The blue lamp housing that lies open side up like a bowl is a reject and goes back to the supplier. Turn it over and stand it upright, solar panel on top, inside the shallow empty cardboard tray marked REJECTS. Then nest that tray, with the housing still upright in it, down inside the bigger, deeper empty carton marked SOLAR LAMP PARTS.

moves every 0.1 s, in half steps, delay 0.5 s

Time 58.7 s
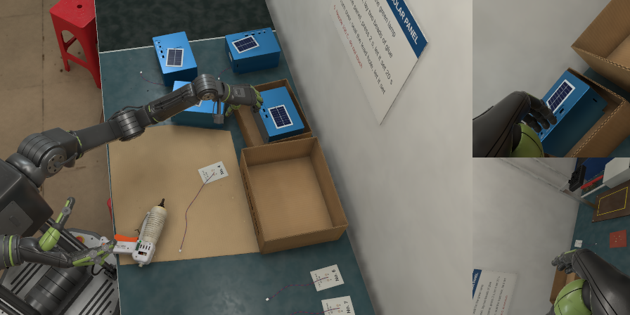C560 R434712333568490573569541441096t515488623i521606624m504606626r487607622l472603603e378748251 L520806473519596521403522487079t515524617i521430625m504429625r487428621l472426609e422800450

Lt500490501
Lt500488500
Lt500489500
L500496500t500489500
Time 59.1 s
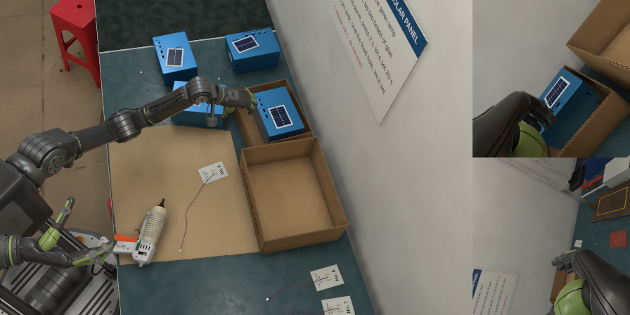C560 R434712333568490573569541441096t515488623i521606624m504606626r487607622l472603603e378748251 L516807472518596523403521488070t515514622i521428626m504429625r487428621l472426609e419803450

L502498500t500488500
Lt500487500
Lt500495500i500502500m500501500
Lt501486498i500508498m500504499
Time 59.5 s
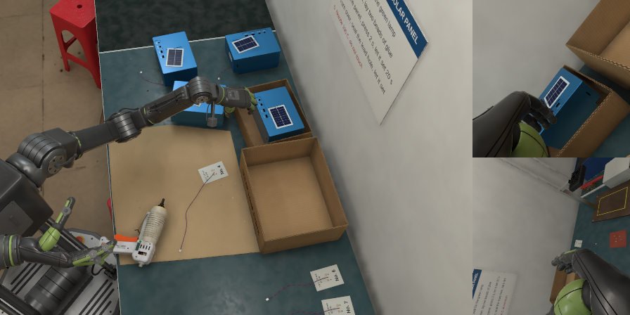C560 R434712333568490573569541441096t515488623i521606624m504606626r487607622l472603603e378748251 L516807472518596523403521488056t515500625i521428626m504429625r487428621l472426609e419803450

Lt500497500i500501500m500500499
Lt500496500i500498500m500499500
L500510498500502500500
L503528495
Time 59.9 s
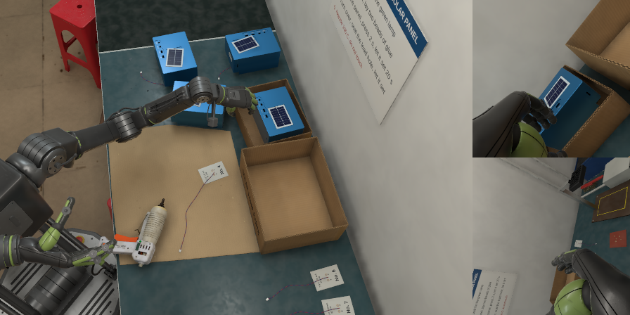C560 R434712333568490573569541441096t515488623i521606624m504606626r487607622l472603603e378748251 L516807472518596523403521488040t515483625i521428626m504429625r487428621l472426609e419803450

L501542494m500499500
L501546496
L500550498
L498550500
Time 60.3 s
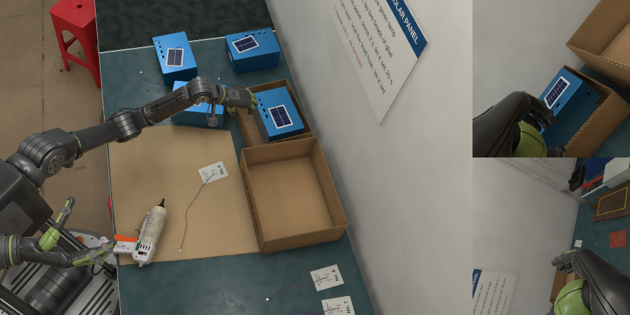C560 R434712333568490573569541441096t515488623i521606624m504606626r487607622l472603603e378748251 L516807472518596523403521489033t516478624i521430625m504430625r487428621l472426609e419803450

L496550499
L498548498
L498542498
L498534500
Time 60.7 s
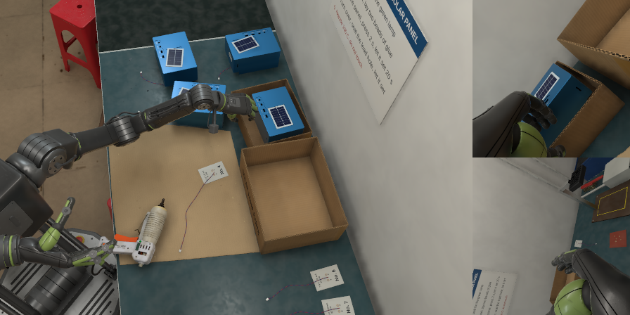C560 R434712333568490573569541441096t515488623i521606624m504606626r487607622l472603603e378748251 L517815471518596523403521489033t516477624i521429625m504429625r487428621l472426609e418806448

L498520500
hold
hold
hold
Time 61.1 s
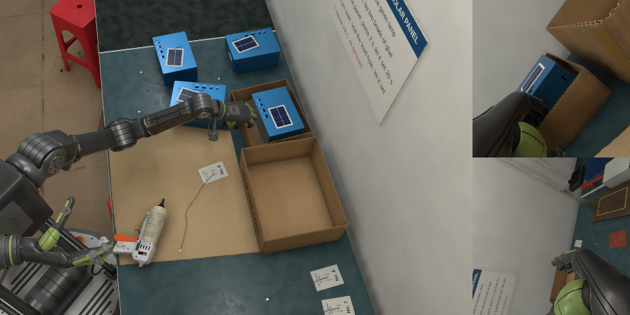C560 R434712333568490573569541441096t515488623i521606624m504606626r487607622l472603603e378748251 L517826471518596523403521489034t516477624i521429625m504428625r487428621l472426609e415811446

Lt499495500i500505500m500505500r500505500l500505500
hold
Lt500495500m500505500r500505500l500505500
Lt500495500i500505500m500505500r500505500l500505500
Lt500496500i500505500m500505500r500505500l500505500
Lt500496500i500505500m500505500r500505500l500505500
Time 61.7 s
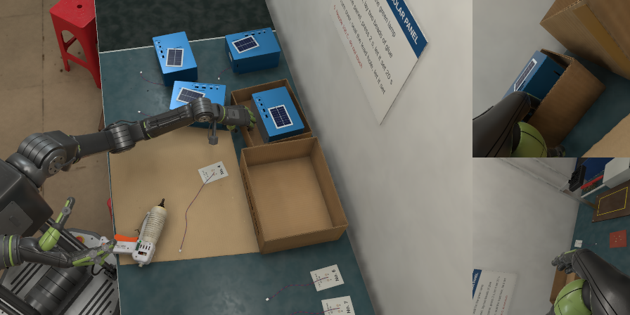C560 R434712333568490573569541441096t515488623i521606624m504606626r487607622l472603603e378748251 L517832471518596523403521489034t516477624i521429625m504428625r487428621l472426609e414812445

Lt500496500i500505500m500505500r500505500l500505500
Lt500496500i500505500m500505500r500505500l500505500
Lt500495500i500505500m500505500r500505500l500505500
Lt500495500i500505500m500505500r500505500l500505500
